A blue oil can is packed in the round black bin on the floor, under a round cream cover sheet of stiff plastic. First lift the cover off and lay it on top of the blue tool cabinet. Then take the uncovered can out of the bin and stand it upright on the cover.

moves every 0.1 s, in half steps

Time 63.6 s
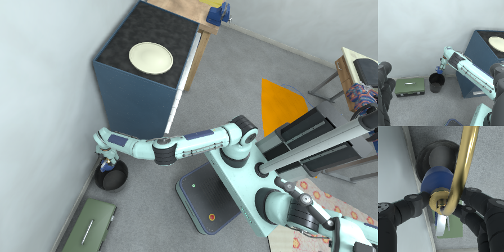C557 R445791344494599490592501461029t500472676i515525678m485523678e520680322 L581606257422548539534481592152t500592677i515409678m485409678e721598225

R512400560500514500500e501422502
R514400560500514497500e502432506
R514400560500512497500
R513400558502510499500 L500500500
R513400558502510499500
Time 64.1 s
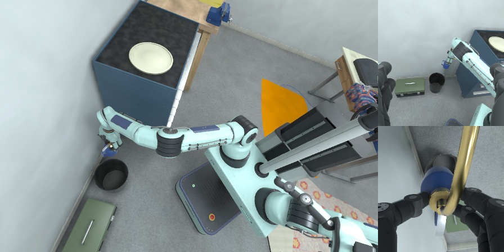C557 R448766359493599490587501450029t500472676i515525678m485523678e521660324 L581606257422548539534481592152t500592677i515409678m485409678e721599225

R512400557502510499500
R513400556500512500500
R513400556500512500500
R514400553500510497500
R515400552500508497500
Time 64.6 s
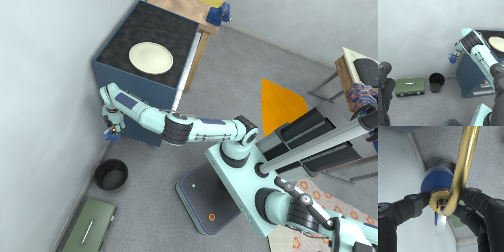C557 R452739374493599491581500442029t500472676i515525678m485523678e524643330 L581607257422548539534481592152t500592677i515409678m485409678e721599225

R514398550500510500500
R514396547500510500500e517450522
R516396546500510500500
R516398543500510500500
R516396543500510500500
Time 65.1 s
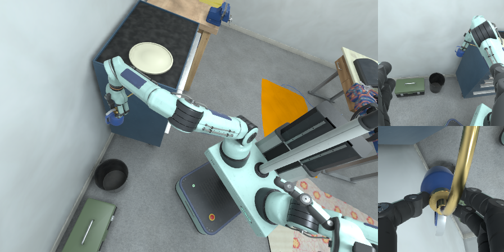C557 R456712386491599492576501435029t500472676i515525678m485523678e530628337 L581606257422548539534481592152t500592677i515409678m485409678e721598225

R518394539502510499500
R520396538502512499500
R521396537500512500500
R523396538499512498500
R524396537499512498500
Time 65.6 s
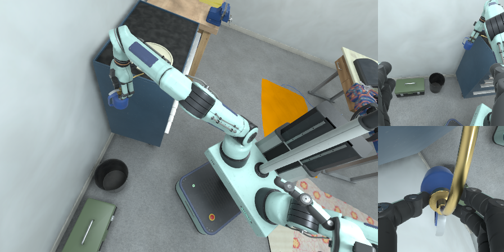C557 R462684397491599493568501427029t500472676i515525678m485523678e536616345 L581606257422548539534481592152t500592677i515409678m485409678e721598225

R528396539500514500500
R532400541500514500500
R536404548500514500500
R540414557500516500500
R543424568500518500500
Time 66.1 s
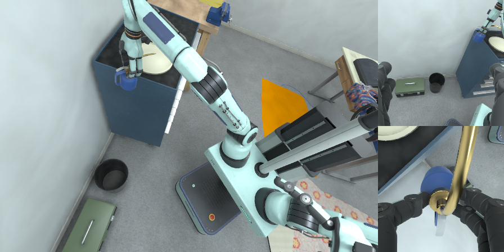C557 R471660410490599494557501418029t500472676i515525678m485523678e543607355 L581606257422548539534481592152t500592677i515409678m485409678e721598225

R546436578499518498500
R547448585499518498500
R546462594500520500500
R546472596500520500500
R544482600500520500500
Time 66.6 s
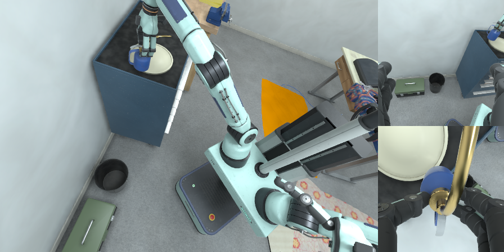C557 R484649434489599495541500409029t500472676i515525678m485523678e547604371 L581606257422548539534481592152t500592677i515409678m485409678e721598225

R541492603500520500500
R539504601501522502500
R537514598501524502500
R532528582503522500500
R521538562502520499500
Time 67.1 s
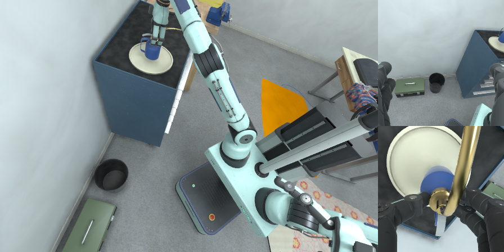C557 R493653459489599498522500402029t500472676i515525678m485523678e546610388 L581606257422548539534481592152t500592677i515409678m485409678e721598225

R511540537500514500500
R506532521501508502500
R505516509
hold
R500498497
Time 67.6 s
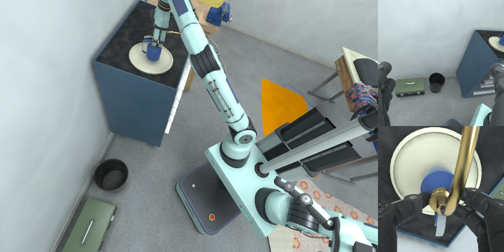C557 R495659464488599499517501401029t500472676i515525678m485523678e544613389 L581606257422548539534481592152t500592677i515409678m485409678e721598225

hold
hold
R501500502
R501506502
R500508500
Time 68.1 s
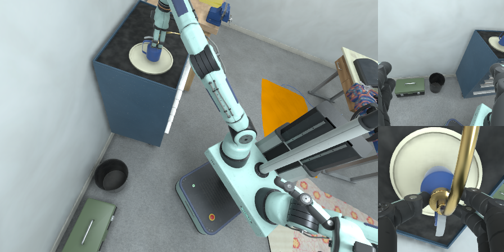C557 R495660464488599499517501401029t500472676i515525678m485523678e544613389 L581606257422548539534481592152t500592677i515409678m485409678e721598225

R500506497
R502504499
R500506500
R500508500
R500498500
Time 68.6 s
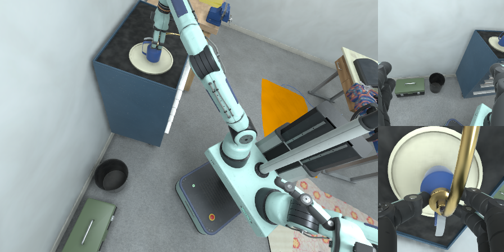C557 R495661463488599499517501401029t500472676i515525678m485523678e543613388 L581606257422548539534481592152t500592677i515409678m485409678e721598225

hold
hold
hold
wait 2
R500500500t500517494i500484494m500485494
Rt500504499i500496499m500496499
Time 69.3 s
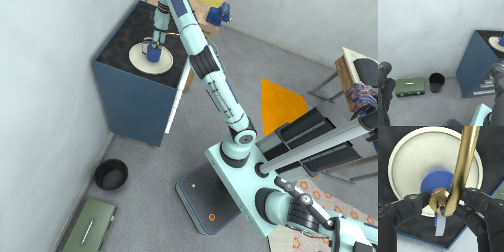C557 R495661463488599499517501401030t500472676i515525678m485523678e543613388 L581606257422548539534481592152t500592677i515409678m485409678e721598225

Rt500499500i500501500m500501500
hold
Ri500501500m500501500
Rt500500499i500501500m500501500
Rt500497500i500504500m500503500
Rt500492500i500509500m500511500
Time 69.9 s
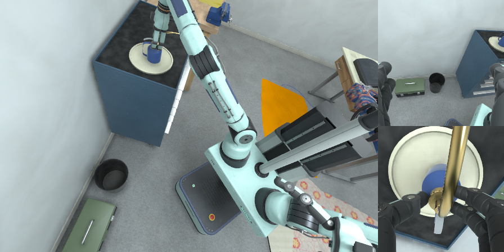C557 R495661464488599499517501401035t500469676i515527678m485526678e543613388 L581606257422548539534481592152t500592677i515409678m485409678e721598225

Rt500488500i500511500m500514499
Rt500491500i500510500
Rt500496500m500506500
hold
R503494500i500501500
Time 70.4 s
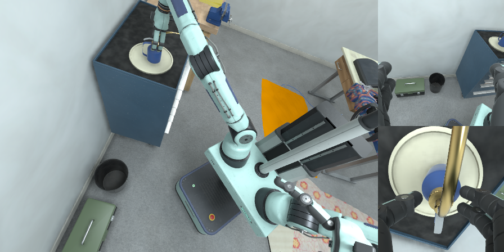C557 R495661464488599499517501401058t500459676i515539678m485539678e543613388 L581606257422548539534481592152t500592677i515409678m485409678e721598225

R506476501
R515458503
R535446505
R556442509
R574442513
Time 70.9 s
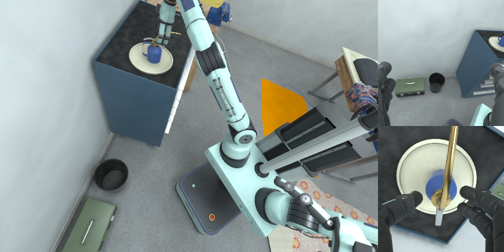C557 R502650465488599499517501401058t500459676i515540678m485539678e549608390 L581606257422548539534481592152t500592677i515409678m485409678e721598225

R589450516
R598456517
R600462517
R600464517
R595466517
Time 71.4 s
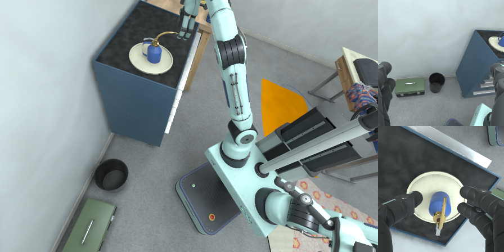C557 R527639469488599499517501401058t500459676i515540678m485539678e564597390 L581606257422548539534481592152t500592677i515409678m485409678e721598225

R580468514
R559474510
R529486505
R508496501
hold
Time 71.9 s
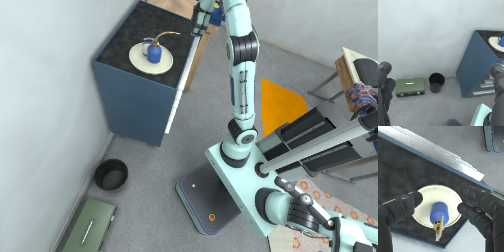C557 R540633472488599499517501401058t500459676i515540678m485539678e572593392 L581606257422548539534481592152t500592677i515409678m485409678e721598225

hold
hold
hold
hold
hold
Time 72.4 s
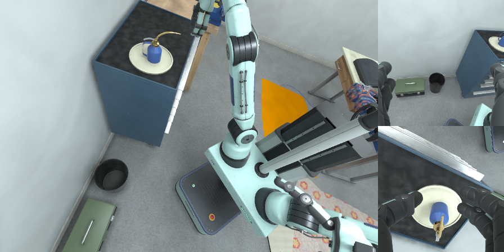C557 R540633472488599499517501401058t500459676i515540678m485539678e572593392 L581606257422548539534481592152t500592677i515409678m485409678e721598225

hold
hold
hold
hold
hold
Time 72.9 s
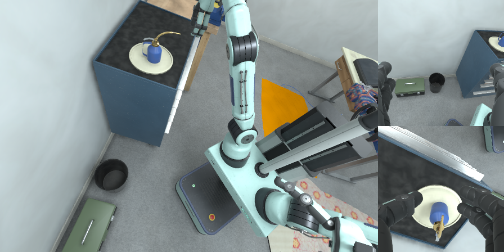C557 R540633472488599499517501401058t500459676i515540678m485539678e572593392 L581606257422548539534481592152t500592677i515409678m485409678e721598225

done
